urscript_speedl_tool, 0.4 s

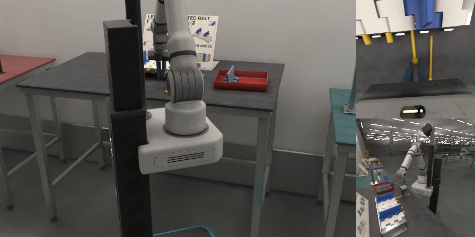R -87 526 1728, 0 100 -1, 95 -1 -31, 12. Base. Camera 585, -1 40 92, 100 2 0

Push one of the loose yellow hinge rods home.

speedl(in_tool([0.125, 0.001, 0.001, 0.00, 0.00, 0.00]), a=5)
rq_move(255)
set_base([0.000, 0.000, 0.000])
